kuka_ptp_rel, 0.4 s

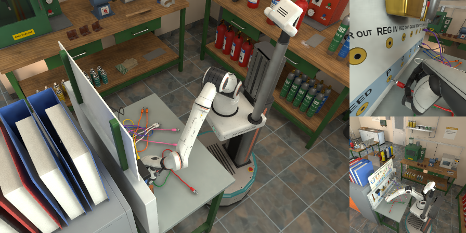R joints -35 39 96 135 -60 -8, 698 254 46, 41 15 -90, 35 -94 1, 0, tips 24 55 154, 27 73 156, 9 64 89, -14 61 79, -31 59 72. Torso joints 540. Base. Camera 831 953 1409, -26 -58 -77, -92 39 1

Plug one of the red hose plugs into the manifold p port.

PTP_REL {A1 0.20, A2 -0.37, A3 -0.39, A4 0.54, A5 -0.30, A6 -0.84}
GRIP(0.2)
